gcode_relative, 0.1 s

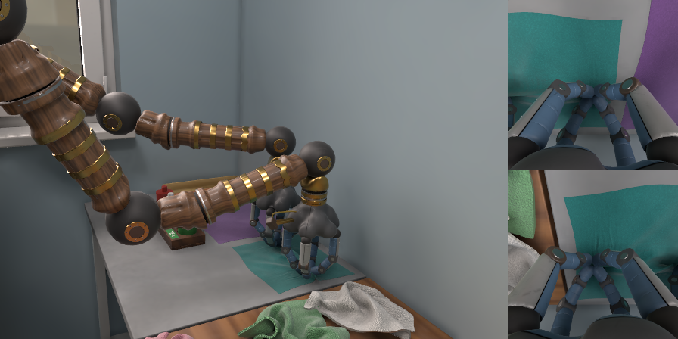R 679 -401 795, 0 0 -100, 85 52 0, 8, tips 0 -15 174, 12 -2 174, -2 12 174, -11 1 173. L 721 -235 795, 0 1 -100, -52 85 0, 6, tips 0 14 174, 11 1 173, 0 -11 174, -11 1 174. Base. Camera -47 -1023 1341, 63 72 -30, 76 -65 3

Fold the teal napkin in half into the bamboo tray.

T1 G91 G1 X0.0 Y0.0 Z0.0 A0.0 B0.0 C0.0 S0.0
T2 G91 G1 X0.0 Y0.0 Z0.0 A0.0 B0.0 C0.0 S0.0
